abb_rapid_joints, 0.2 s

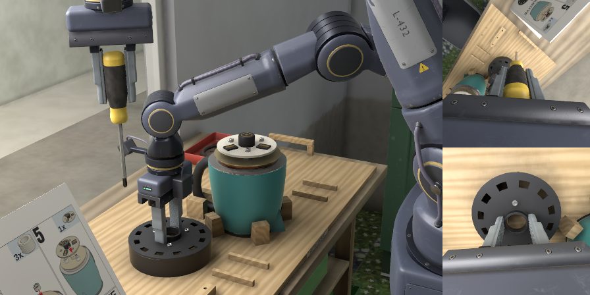R joints -43 89 -33 36 18 70 30, 563 163 64, 0 0 -100, 0 -100 0, 40. L joints -23 31 -46 61 2 90 107, 518 336 379, -1 0 -100, 82 57 -1, 29. Torso joints 580. Base. Camera -36 1041 652, 45 -81 -38, -88 -48 -2
T_ROB_R: MoveAbsJ [-43.2,88.9,-32.5,36.4,18.2,69.5,30.1], vmax, fine, tool0;
T_ROB_R: g_MoveTo 40.2;
T_ROB_L: MoveAbsJ [-22.7,31.1,-46.5,61.4,2.5,90.0,106.8], vmax, fine, tool0;
T_ROB_L: g_MoveTo 28.8;
Set_torso [580.0];
Set_base [0.0,0.0,0.0];

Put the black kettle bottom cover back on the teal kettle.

T_ROB_R: g_MoveTo 34.0;
T_ROB_L: g_MoveTo 0.2;
